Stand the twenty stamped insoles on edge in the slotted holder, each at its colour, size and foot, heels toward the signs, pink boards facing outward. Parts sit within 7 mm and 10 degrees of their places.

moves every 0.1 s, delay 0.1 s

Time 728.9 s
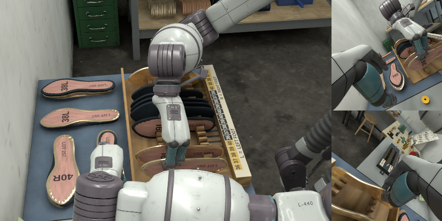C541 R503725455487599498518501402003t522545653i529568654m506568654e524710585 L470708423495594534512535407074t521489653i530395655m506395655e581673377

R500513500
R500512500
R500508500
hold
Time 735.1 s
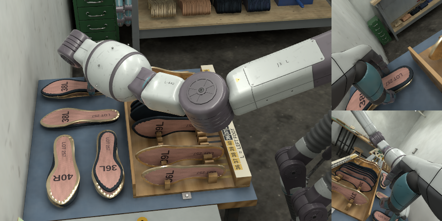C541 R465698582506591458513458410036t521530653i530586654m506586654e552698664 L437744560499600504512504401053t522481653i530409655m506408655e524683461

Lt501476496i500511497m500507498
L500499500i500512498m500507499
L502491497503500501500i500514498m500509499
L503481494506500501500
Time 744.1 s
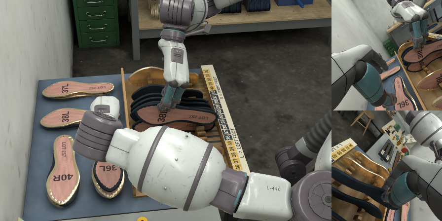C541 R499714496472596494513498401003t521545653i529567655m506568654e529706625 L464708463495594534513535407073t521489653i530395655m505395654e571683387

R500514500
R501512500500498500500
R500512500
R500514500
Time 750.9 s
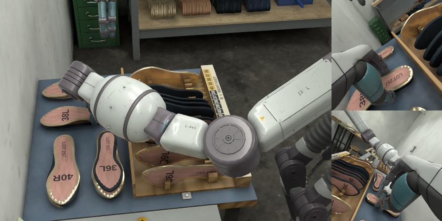C541 R454697564506591458512458410036t521529653i530586655m505587655e540694654 L443743525498600507512507401050t521480653i530411654m506409654e537690432

L509470486517501501500
R499499496499500500500 L509470487518500501500e519511477
R495498479495500500500 L512471487518500502500
R490495459491500500500 L515471485517500502500
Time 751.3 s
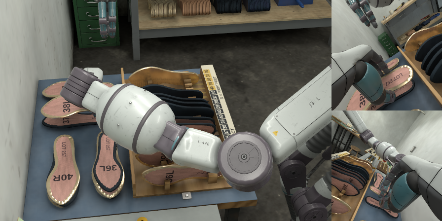C541 R454697563505591458512457410036t521529653i530586655m505587655e539694654 L447730521495596529511529405050t521480653i530411654m506409654e544694423

R488494447489500500500 L520474481517501501500
R487493445488501500500e486515466 L524476479518501501500
R488494445487501500500e487515466 L529478478518501501500
R489494446487501500500 L532478478518500501500
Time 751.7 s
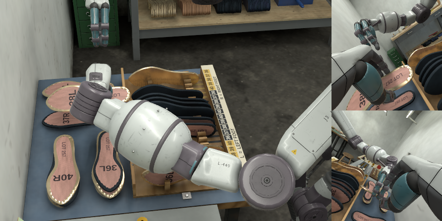C541 R450694544506583445512445417036t521529653i530586655m505587655e534700642 L455718515492586551509551415050t521480653i530411654m506409654e555701414

R489495447488501500500 L533478478518500501500
R489494450488501500500 L530480479517501501500
R492496467492501500500 L519488486511501501500
L508496495
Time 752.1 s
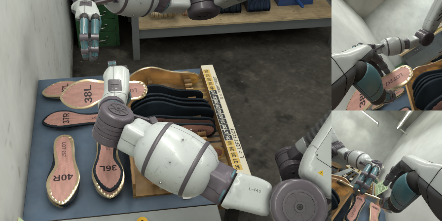C541 R446691521507573432510431428036t521529653i530586655m505587655e529706625 L468708507490571570507570429050t521480653i530411654m506409654e571710406

hold
hold
hold
hold
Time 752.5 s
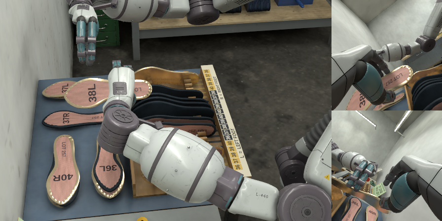C541 R446691518506571429510429430036t521529653i530586655m505587655e529707623 L470707506490568572507573432050t521480653i530411654m506409654e574711406

R500500498 L500501498
hold
R500500500 L500500499
R500500500
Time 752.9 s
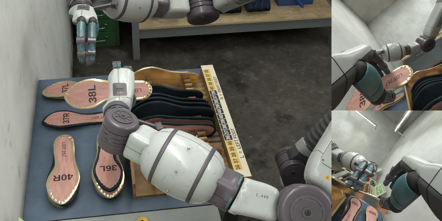C541 R446691517506571430510429430036t521529653i530586655m505587655e529707623 L470707506490568572507573432050t521480653i530411654m506409654e574711406

hold
hold
R501511492500501499500t500505500i500495500m500496500
R502521485500503498500t500506500i500494500m500495500
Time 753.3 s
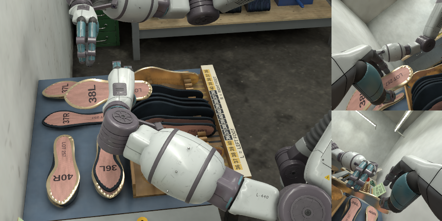C541 R446691517506571429510429430036t521530653i530586655m505587655e529707623 L470707506490568572507573432050t521480653i530411654m506409654e574711406

R502524483t500506500i500494500m500495500
R501517486500502499500t500505500i500493500m500495500e503506496
R501512489t500504500i500494500m500495500
R501510491t500504500i500493500m500495500
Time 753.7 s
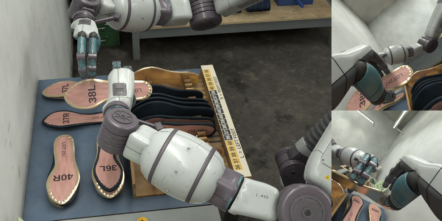C541 R446700511506571430506429430021t521537653i530577655m505580655e531711620 L470707505490568572507573432050t521480653i530411654m506409654e574711406

R501506494t500504500i500493500m500495500
Rt500505500i500493500m500495500
Rt500505500i500493499m500495500
R500500501t500505500i500494499m500495500
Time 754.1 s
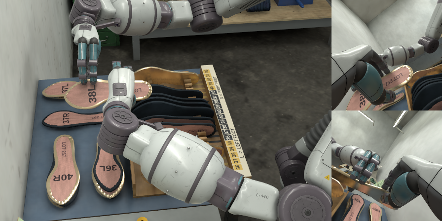C541 R447702509505571429506429430009t522542653i530569655m505573655e531712619 L470707506490568572507573432050t521480653i530411654m506409654e574711406

Rt500500499i500498499m500494500
Rt500500499m500494499
Rt500503499i500497499m500500499
Rt500511498i499493498m500500499
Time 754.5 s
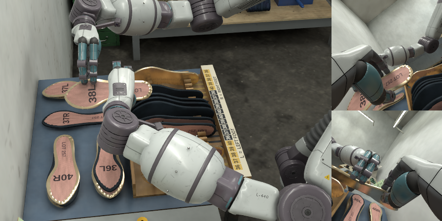C541 R447702509505571429506429430006t522541653i530567655m505567655e531712619 L470707506490568572507573432050t521480653i530411654m506409654e574711406

R500500501t501517496i499490497m501498499
Rt501519494i499487495m501495498
hold
Ri500486495
L500500500
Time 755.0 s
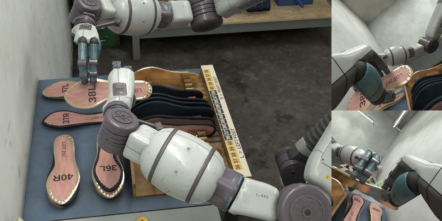C541 R447702509505571429506429430003t522545653i531567655m506568654e532712619 L470707506490568572506573432050t521480653i530411654m506409654e574711406

Ri499486495
Lt501489499i499507499m500504499
R500500501 L500500500t500499500i500500501m500501500
Lt500501500i500499500m500499500
hold
L501494493t501500500i500499500m500499500e502495493
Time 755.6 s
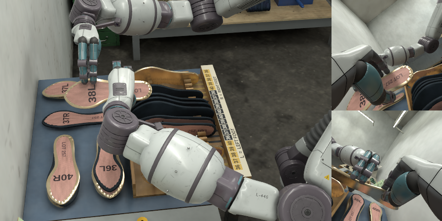C541 R447702509505571429505429430003t521545653i530567655m506568654e532712619 L470707506490568572506573432054t521483653i530410655m506408654e574711406

L502483482t500501500i500499500m500499500e504489486
L502476468499499500500t500504500i500495500m500495500e506484480
L502478458497500500500t500505500i500490500m500491500e507480478
L500488452494500499500t500503500e506478477
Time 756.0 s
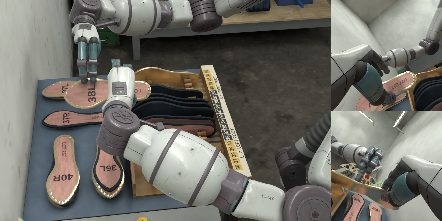C541 R447702510505571429506429430003t521545653i530567655m506569654e532712619 L471700497489569572507572431059t521485653i530406655m506405654e575707401

L497498449491500498500t501500500e505476478
R509501492504500501500 L496506449489500498500t500499500e504477480
R525500477511500502500t503517495 L495508449488500498500e503477482
R539500466516500504500 L496508449488499498500t500499500e502478483
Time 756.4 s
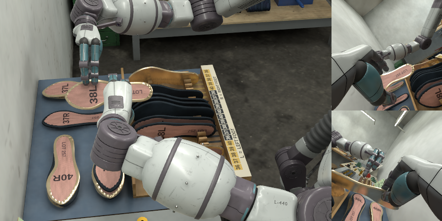C541 R449702508505573432506432427003t521545653i530567655m506569654e532712620 L470700476491578562508563423067t521486653i530399655m506399654e578698392

R544499462517499505500 L496508448488499498500e502478485
R544500463517499504500 L496508448487500498500e501479487
R543500462517500504500 L495508449487500498500e500479489
R542502463517500504500 L495509449488499498500e500481490
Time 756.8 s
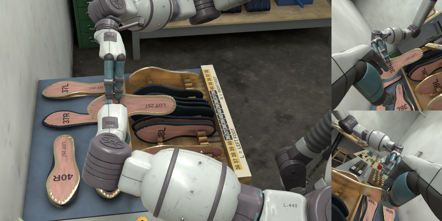C541 R467703493499588452511453413003t521545653i530567655m506569654e529707623 L469704453493587548511548413066t521485653i530399655m506399654e579690386

R542500462517499504500 L495508449488499498500e499482492
R543501462517499504500 L497507459490500499500e498486494
R543501462517499504500 L498503480
R543501462517500504500 L500501496498500500500
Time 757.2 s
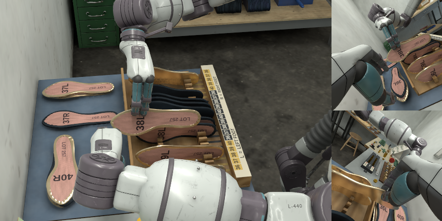C541 R485704479493597475514476404003t521545653i530567655m506569654e522700616 L468708434495593535513536407066t521485653i530399655m506399654e579683383

R543501462517500505500
R534501471513500504500
R517500485507500502500 L500500500
hold
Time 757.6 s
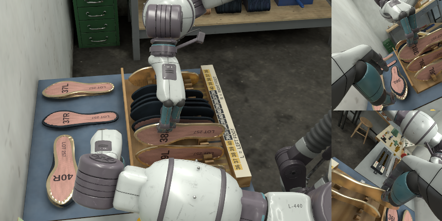C541 R500705467486599496514498401003t521545653i530567655m506569654e514693600 L468708434495594535513535407066t521485653i530399655m506399654e579682382

hold
hold
hold
R501500499
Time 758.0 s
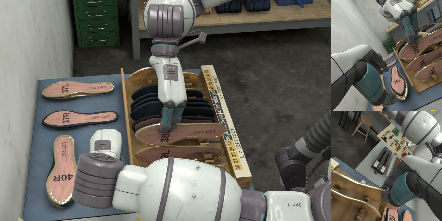C541 R500705468486599497514499401003t521545653i530567655m506569654e513692599 L468708435495594534513535407066t521485653i530399655m506399654e579682382

R501500498
hold
hold
hold
R504502500499501503500 Lt500503500i500496500m500497500
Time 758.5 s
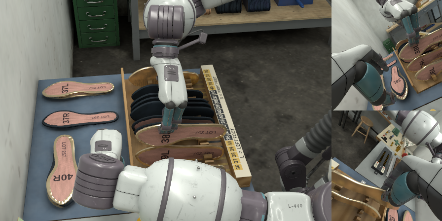C541 R500705467486599497514499401003t521545653i530567655m506569654e513692599 L468708434495594534513535407066t521485653i530399655m506399654e579682382

R507504499498503507500
R509505499498504509500 Lt500503500m500497500
R508506499498504509500
R506515500498502506500
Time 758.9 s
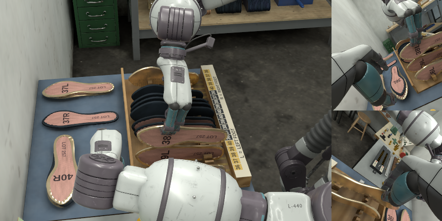C541 R502706467478597495511497401003t521545653i530567655m506569654e515694600 L468708434495594534513535407072t521488653i530395655m506396654e579682382

R502525500
R500526501
R499520500
R500515500500499500500
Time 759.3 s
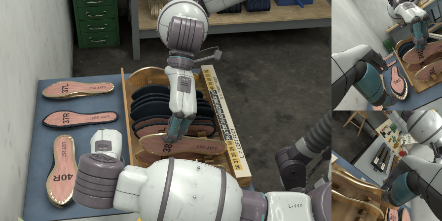C541 R503714467473596494509496400003t521545653i530567655m506569654e518699603 L468708434495594534513535407073t521488653i530395655m505395654e579682382

R500512500500498500500
R500511500
R500513500
R501514500
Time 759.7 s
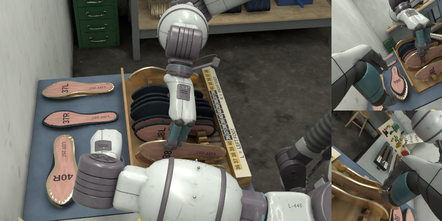C541 R503720467473596493511496401003t521545653i530567655m506569654e520702604 L468708434495594534513535407073t521488653i530395655m505395654e579682382

R501513500t504517495m500495498
R500508500
hold
hold
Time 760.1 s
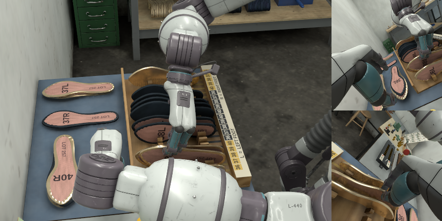C541 R503725467473596493511496401003t522545654i530567655m506569655e521704605 L468708434495594534513535407073t521488653i530395655m505395654e579682382

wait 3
L500500501
hold
L500500501
hold
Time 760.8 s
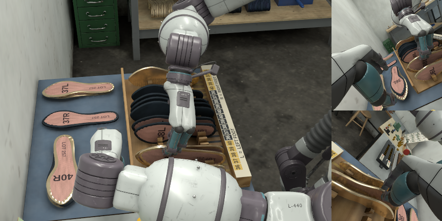C541 R503725467473596493511496401003t522545654i530567655m506569655e521704605 L468708435495594534513535407073t521488653i530395655m505395654e579682382

hold
R500500501t502509498i500493498m500497499
Rt501500500i500499500m500499500
Rt500499500i500501500m500501500
L499500504499500500500
Rt500500499i500501499m500501499 L495503521498500500500
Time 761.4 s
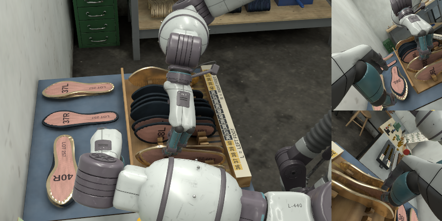C541 R503725467473596493511496401006t521543654i530568656m506569655e521704605 L468708435495594534513535407073t521488653i530395655m505395654e579682382

Rt500499500i500501500m500502500 L491505541497500500500
Rt500496500i500505500m500505500 L488507554496501499500
R499497501t500493499i500510499m500508500 L487506555496501500500e478504518
R500483500t500491500i500513500m500510500 L488506554496500500500e478503518
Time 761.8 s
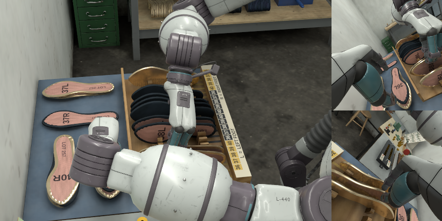C541 R503725467473596493511496401010t521541654i530570656m506572655e521704605 L465709448496595531512531406073t521488653i530395655m505395654e573685387

R499469502t500490500i500512500m500510500 L489506553497500500500e478504519
R496464515499499499500i500508500m500508500 L489506554497500500500e476505522
R490469531498499498500 L488507554496500500500e476504524
R485480546497499497500t500499500 L488506555496501501500e475503526
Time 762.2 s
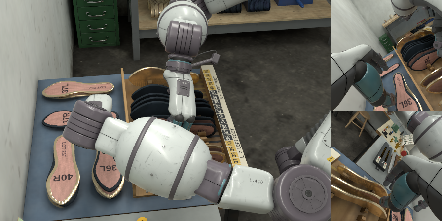C541 R503715469474596493511496401034t521531654i530585655m506584655e518700606 L459712470497597526512526404073t521488653i530395655m506395654e563686395

R483490554496499496500 L488506555497501501500e475503528
R483495557496499496500 L489507554497500500500e475503529
R483495556496500497500 L488505553496500500500e474501531
R483495556497499497500 L489507553496500500500e474500533
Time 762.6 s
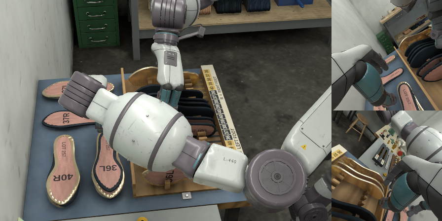C541 R496709489478597487513490401036t521529654i530586655m506586655e523696626 L453715493497598521511521403073t521488653i530395655m506395654e552687406

R483496556497499496500 L488507553496500500500e475499535
R482494556496499496500 L488506554496501501500e476497537
R483496556496499496500 L488507554496501501500e476497539
R482495556496499496500 L489506554497500501500e477496540
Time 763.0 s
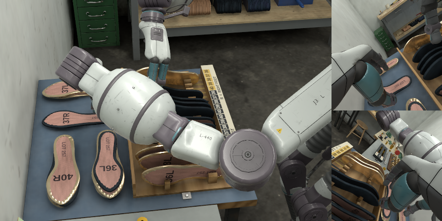C541 R488707512483597482513484402036t521530654i530586655m506586655e532693646 L448718514498599515511515402073t521488653i530395655m506395654e541686421

R481495555496499496500 L489507553497500500500e478496541
R480494554496499496500 L488506553496500500500
R479494554496499495500 L488506553496500500500
R477493554495499494500 L488507553496500501500
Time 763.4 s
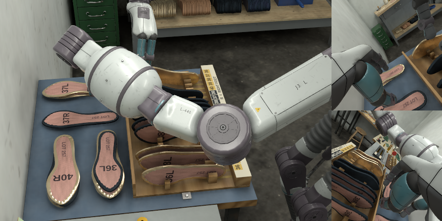C541 R480704534489596475514477404036t521530654i530586655m506586655e541689660 L443721536499600509510509401073t521488653i530395655m506395654e531684438

R475491554494499494500 L489510550497501501500
R474492552493499494500 L492520540498501501500e491497540
R473491552493498494500 L494529527498500501500e497503529
R472491550493498494500 L497535512e502510517
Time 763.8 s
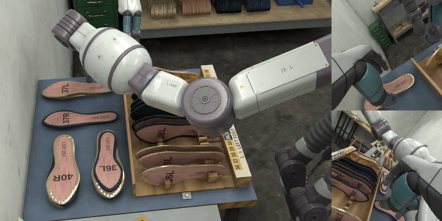C541 R470701556497594466513467407036t521530654i530586655m506586655e547687667 L438725556499600505509505401073t521488653i530395655m506395654e524682458

R474492546494498494500 L500537503e505516508
R483494530496499496500 L500523499
hold
hold
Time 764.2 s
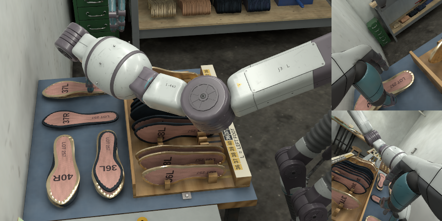C541 R460697574505590457513457411036t521530654i530586655m506586655e547685668 L437739559499600504510504401073t521488653i530395655m506395654e525687463

R501500498 L501499499
hold
hold
R499501500
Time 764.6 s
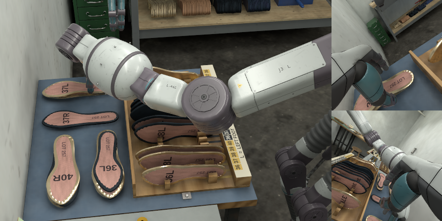C541 R460697574505590458513457410036t521530654i530586655m506586655e547685667 L437738559499600504510504401073t521488653i530395655m506395654e525687463

R499501500
hold
hold
L500510501t500498500i500501500m500502500
